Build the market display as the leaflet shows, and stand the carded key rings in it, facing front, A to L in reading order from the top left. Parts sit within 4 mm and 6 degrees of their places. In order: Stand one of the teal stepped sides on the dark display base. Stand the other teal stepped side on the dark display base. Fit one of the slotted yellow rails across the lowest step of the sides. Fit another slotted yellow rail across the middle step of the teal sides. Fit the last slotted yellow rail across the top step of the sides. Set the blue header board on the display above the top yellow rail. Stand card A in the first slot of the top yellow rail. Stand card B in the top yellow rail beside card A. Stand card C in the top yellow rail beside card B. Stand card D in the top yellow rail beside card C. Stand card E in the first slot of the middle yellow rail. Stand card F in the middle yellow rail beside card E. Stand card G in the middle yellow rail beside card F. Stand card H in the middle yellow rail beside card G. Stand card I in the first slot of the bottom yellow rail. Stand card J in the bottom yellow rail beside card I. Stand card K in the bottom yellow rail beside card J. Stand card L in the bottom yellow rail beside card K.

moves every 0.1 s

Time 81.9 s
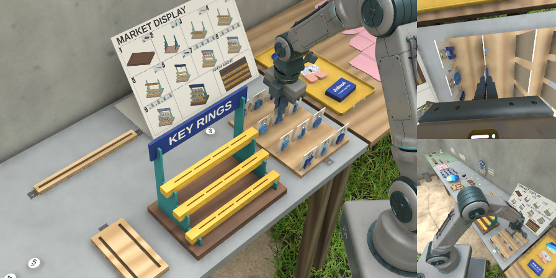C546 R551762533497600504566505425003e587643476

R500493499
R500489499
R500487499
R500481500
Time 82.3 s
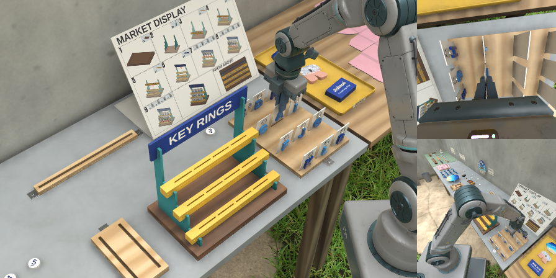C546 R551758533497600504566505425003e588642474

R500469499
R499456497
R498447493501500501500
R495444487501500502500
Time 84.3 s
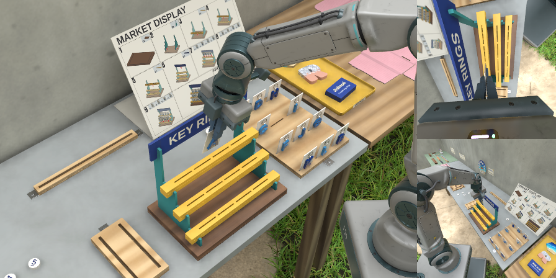C546 R502716463481598508565519426003e592625433

R455512469500500502500
R464519476e472510515
R477524485e478509513
R489520493
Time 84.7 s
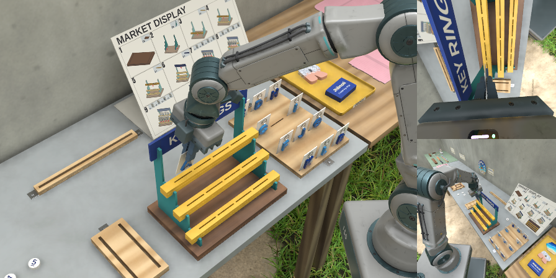C546 R489723455480598509564520426003e581629439

R496511497500499501500
hold
hold
hold
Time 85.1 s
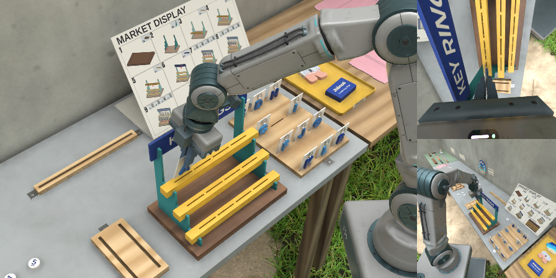C546 R489725454480597509565520427003e579630439

hold
R501502500
R501505501
R500507501
R501505499
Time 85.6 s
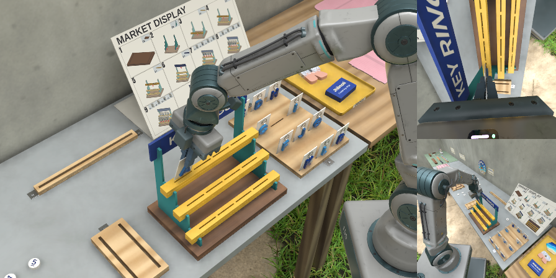C546 R489726454480597509565520427003e579630440

R502502497
R502502498499501499500
R500501502497501497500
R499501504495500495500
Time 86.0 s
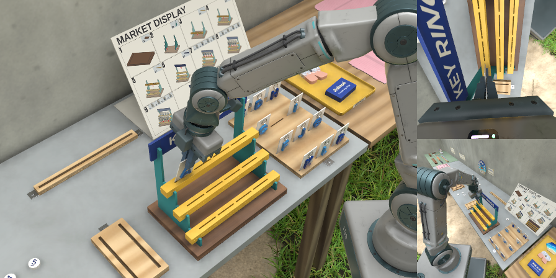C546 R489727454480598509564520426003e578630440

R499501504494500495500
R499500504495500495500
R499500503498500495500
R497502502500500494500
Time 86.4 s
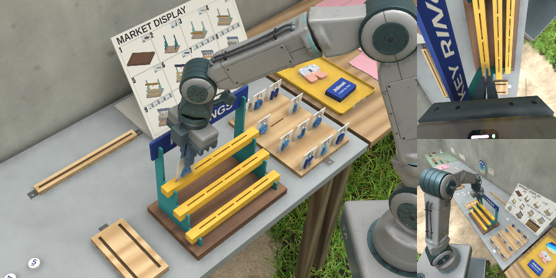C546 R489727456488599501566509425003e575632444

R496503500502501493500
R496503499502501494500
R496503499502500495500
R497503500
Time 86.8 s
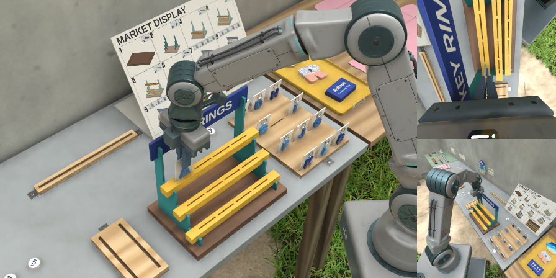C546 R487728455496600503565505425003e569635445

R498503500501500499500
R500502500
hold
R500501500
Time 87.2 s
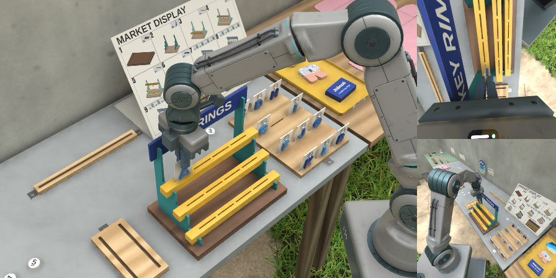C546 R487729455497600504566505425003e568635445

hold
hold
R500501500500500500515
hold
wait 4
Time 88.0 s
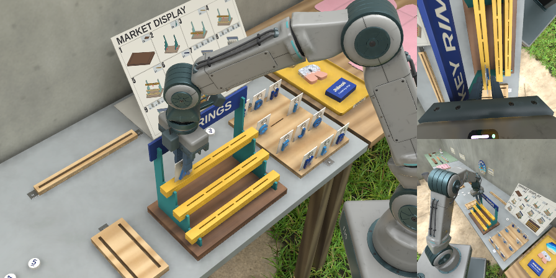C546 R487730455497600504566505425018e568635445

hold
hold
R500491500
R501474499
R507463502
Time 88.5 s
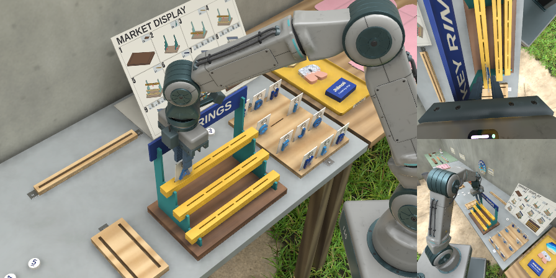C546 R487728455497600504566505425018e570634444

R516463507
R529475516
R540489524
R549501528
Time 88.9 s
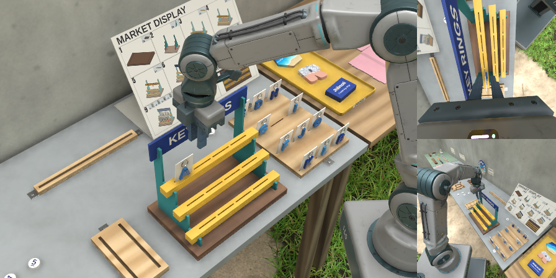C546 R497715460497600504566505425018e581629440

R551509529
R550513529
R549515529
R549515529
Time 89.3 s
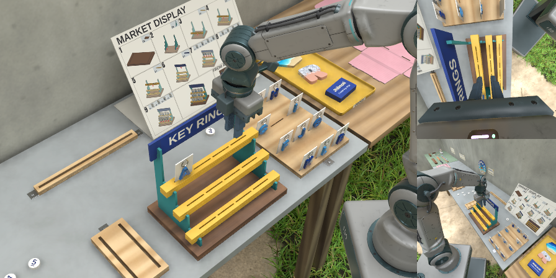C546 R515719470497600504566505425018e592626435

R550516529
R550516529
R549516529
R549515528501500500500
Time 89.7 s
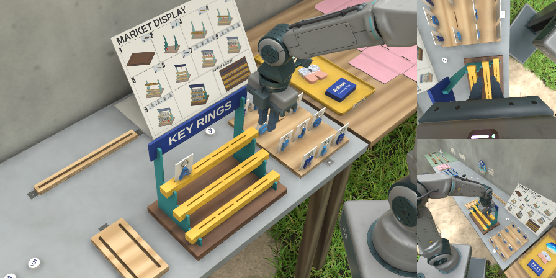C546 R537726483497600504566505425018e598624432

R549515528
R550516529
R549516529
R549516529
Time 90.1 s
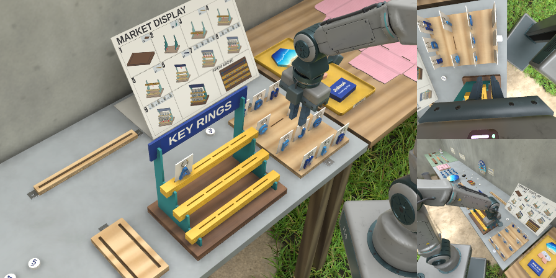C546 R557732494497600504566505425018e602624433

R549517528
R549518529
R548521528
R545524526
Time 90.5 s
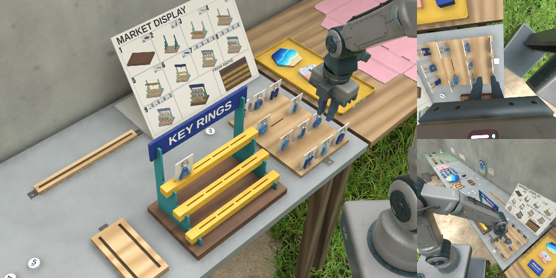C546 R577740505497600504566505425018e603625439

R540528523e505507531
R530529518
R519529511
R509522505
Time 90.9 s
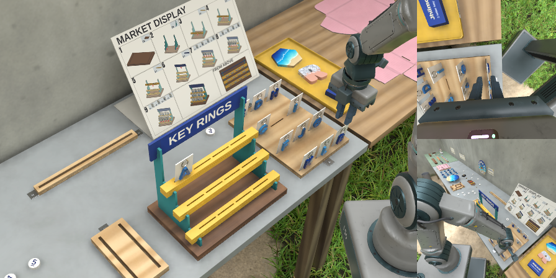C546 R590751512497600504566505425018e604628451

R503511502
hold
hold
R500500500
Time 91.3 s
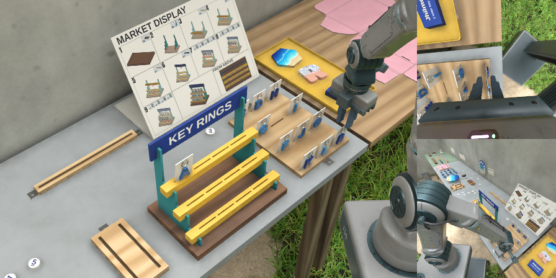C546 R591754513497600504566505425018e604629454

R500502500
R499512500
R498521501
R499522502
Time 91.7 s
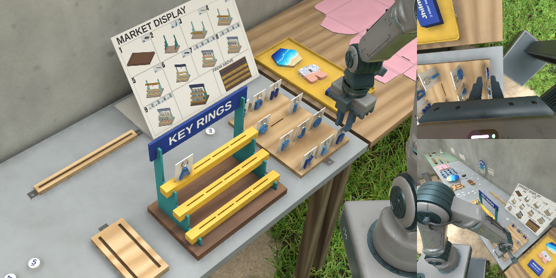C546 R590758513497600504566505425018e603630457

R500515501
R500507500
hold
hold
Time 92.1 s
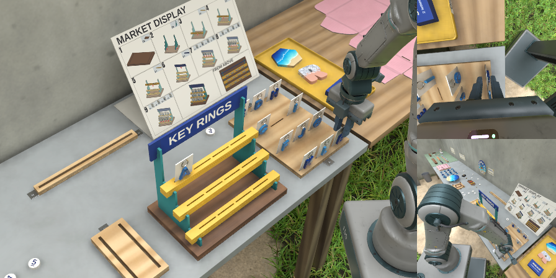C546 R590762513497600504566505425018e603632461

R500500500501500500482
hold
hold
hold
R500499500
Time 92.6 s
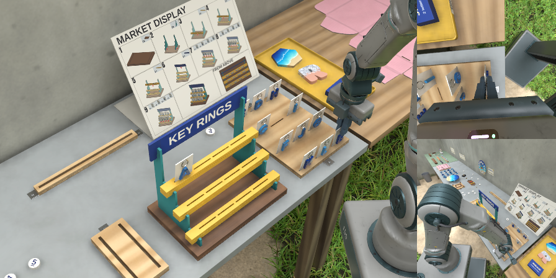C546 R590762513497600505566506425003e603632461

R500495500
R500490500
R500488500
R500485499
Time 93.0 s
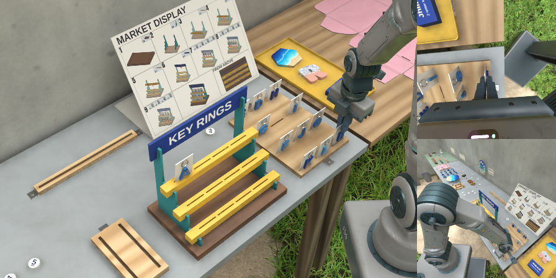C546 R590759513497600505566506425003e603631458

R500476499
R499464499
R495453497500500501500
R490446495500500502500
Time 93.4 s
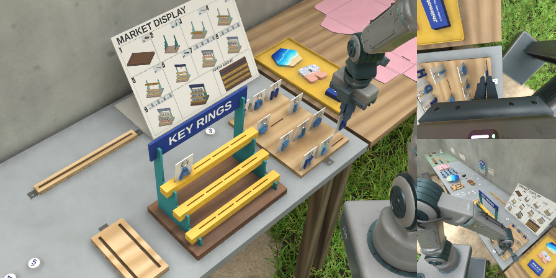C546 R590746513496600505566506425003e605627447

R483445490
R476448486500499502500
R466458481500499503500
R459467477500500503500
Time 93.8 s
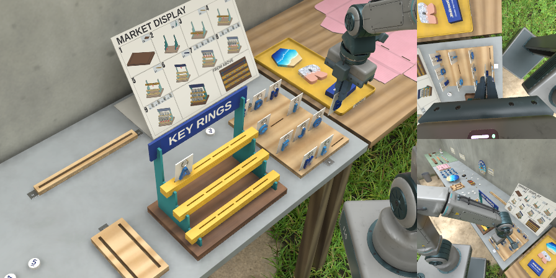C546 R581726508493600506566509425003e606624431

R452479474500500503500
R449487472500500503500
R448493471500500503500
R447495471500500503500
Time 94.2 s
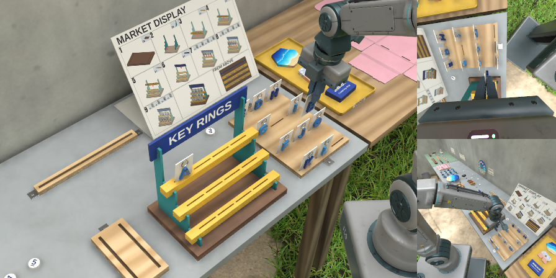C546 R561719497490599506565511425003e606623424

R447495471501499504500
R447496471501499504500
R448496470500500504500
R447496471500500503500
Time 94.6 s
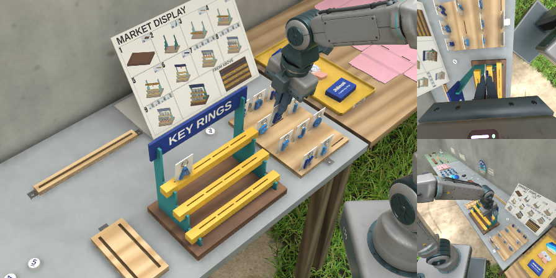C546 R540717485486599508565515426003e604623424

R447496471500500503500
R447496471500499503500
R448498470500500503500
R448500471501500503500
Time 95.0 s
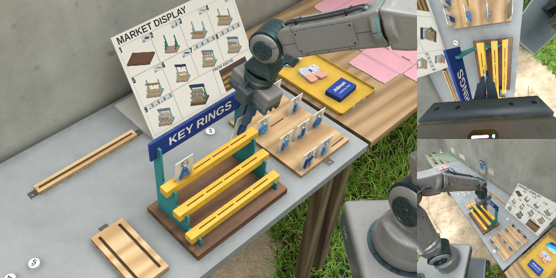C546 R518716474482598508565518426003e599624429

R451507473e478505523
R457514476500499502500
R470521484
R483523490
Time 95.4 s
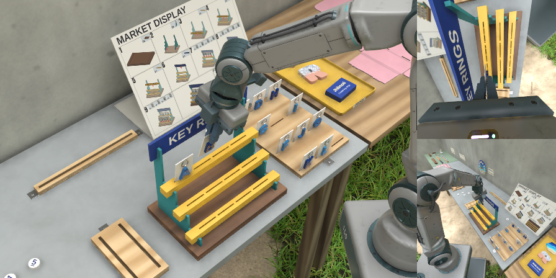C546 R501721465480598509565520426003e590626438

R494516496
hold
hold
R500500500
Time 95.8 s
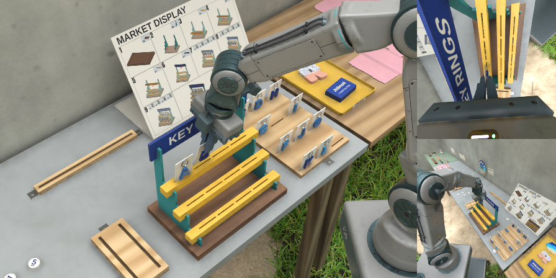C546 R500725464480598509565520426003e587627440

hold
R500501500
R500503500
R500505500
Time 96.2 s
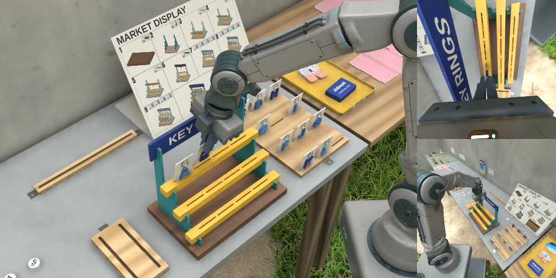C546 R499725464480598509565520426003e587627440

R500506500
R502504499
R503502498
R502501499498500498500
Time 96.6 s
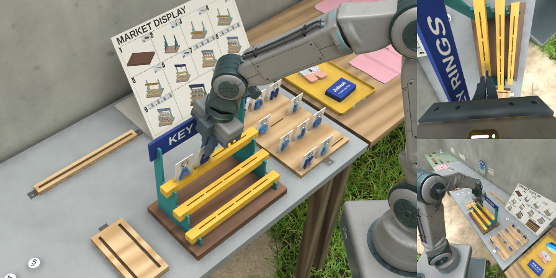C546 R500727463480598509565520426003e587628440

R499501502496500497500
R498501504495500495500
R499501505495500495500
R499500505496500495500
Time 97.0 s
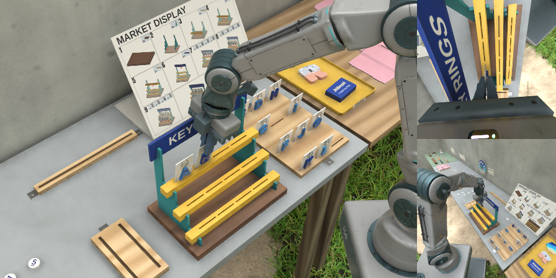C546 R500727465485599503566512426003e584629444

R499501503499501494500
R497502501501501494500
R496503499502501494500
R496503499502500495500
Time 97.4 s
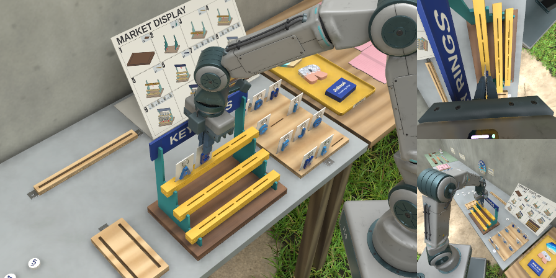C546 R499728465493600502565506425003e580631447

R496503500502500496500
R497503500502500497500
R498503500
hold
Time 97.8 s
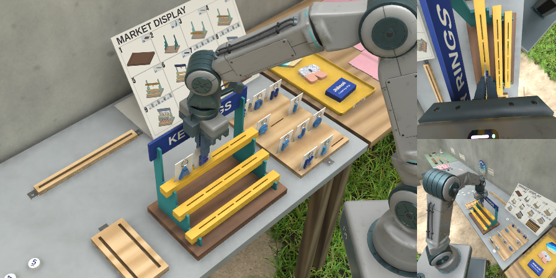C546 R498729465499600504566504425003e576633448

R500501500500500501500
hold
hold
hold
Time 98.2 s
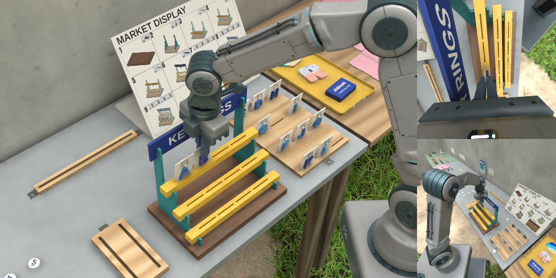C546 R498729465498600504566505425003e577632447

R500501500500500500515
hold
hold
hold
R500493500
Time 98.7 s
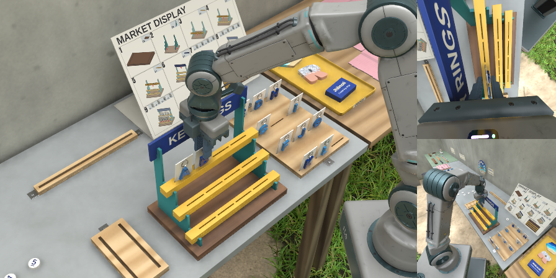C546 R498730465498600504566505425018e577633448

R501478499
R507468502
R522472510
R536482521
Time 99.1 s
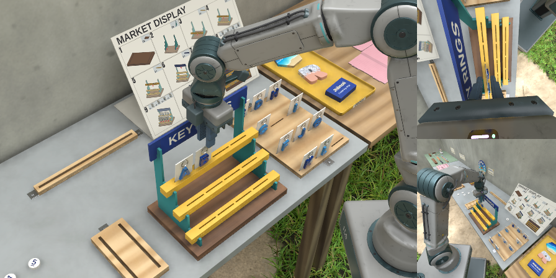C546 R501720466498600504566505425018e582630444

R545488528
R548488532
R547488536
R544488540
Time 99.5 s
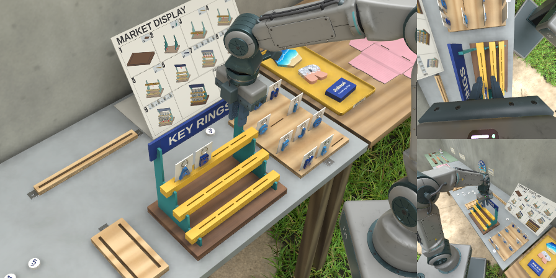C546 R520715478498600504566505425018e594626437

R538488545
R532488549
R524489554501500500500
R519495556
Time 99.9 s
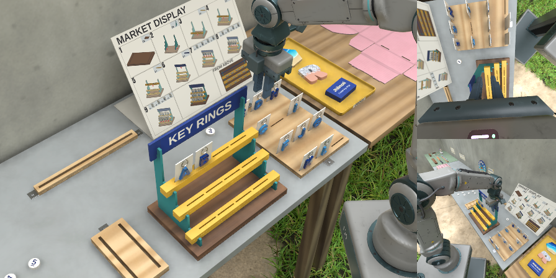C546 R533710497498600504566505425018e597625439

R514507555
R510523549
R506540538e493512537
R504551526e494513535
